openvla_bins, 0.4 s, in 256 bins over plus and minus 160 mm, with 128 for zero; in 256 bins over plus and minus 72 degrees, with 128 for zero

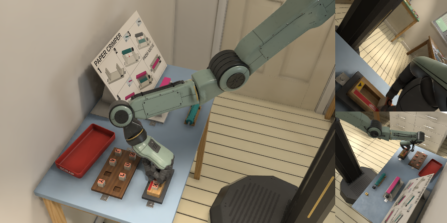R -34 218 1115, -9 84 53, 96 22 -20, 5, tips 20 38 149, 22 71 151, 8 54 76, -13 52 68. Camera 992, 3 -72 -69

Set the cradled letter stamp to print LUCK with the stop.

127 133 131 128 128 128 0 128 128 128 128 128 128 128 128 128 128 128 128
